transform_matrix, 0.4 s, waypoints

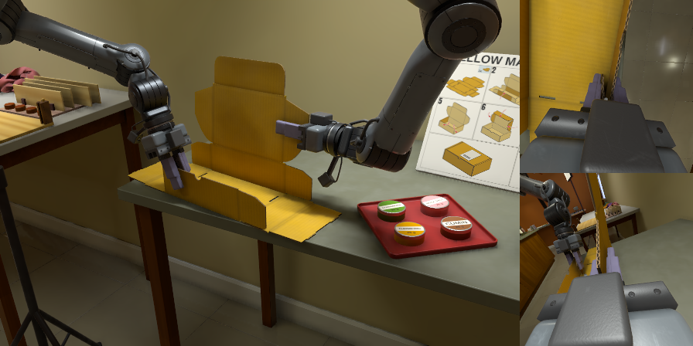R 416 -47 155, 21 98 1, 97 -21 -13, 6. L 295 152 41, -8 -38 -92, -98 20 0, 20. Base. Camera -557 -537 532, 79 45 -41, 48 -88 -5
right matrix: 0.130 0.968 0.213 0.416 -0.034 -0.210 0.977 -0.047 0.991 -0.134 0.005 0.155; gripper: 0.006
left matrix: -0.180 -0.980 -0.081 0.295 -0.902 0.197 -0.384 0.152 0.393 0.004 -0.920 0.041; gripper: 0.020
base: 0.000 0.000 0.000

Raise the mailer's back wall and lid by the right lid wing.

right matrix: 0.157 0.966 0.206 0.410 -0.030 -0.204 0.978 -0.044 0.987 -0.160 -0.003 0.148; gripper: 0.000
left matrix: -0.191 -0.978 -0.080 0.295 -0.897 0.207 -0.391 0.151 0.399 -0.002 -0.917 0.045; gripper: 0.031
